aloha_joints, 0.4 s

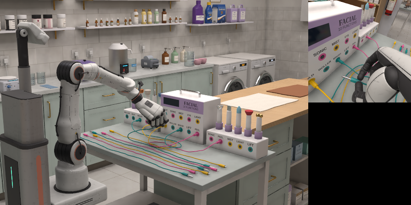R joints -10 -3 116 -59 58 103, 624 -8 93, 40 16 -90, 26 -96 -6, 0, tips 25 52 155, 27 78 157, 10 63 90, -15 61 80, -31 59 72. Torso joints 309. Base. Camera -1011 -1597 746, 69 69 -22, 70 -71 0
[-0.180, -0.047, 2.023, -1.038, 1.005, 1.806, 0.00, 0.025, 0.052, 0.155, 0.027, 0.078, 0.157, 0.010, 0.063, 0.090, -0.015, 0.061, 0.080, -0.031, 0.059, 0.072, 0.309, 0.000, 0.000, 0.000]

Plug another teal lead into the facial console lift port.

[-0.045, 0.094, 1.936, -1.108, 1.025, 1.926, 0.00, 0.026, 0.061, 0.151, 0.028, 0.069, 0.152, 0.010, 0.063, 0.089, -0.015, 0.061, 0.080, -0.030, 0.059, 0.072, 0.309, 0.000, 0.000, 0.000]
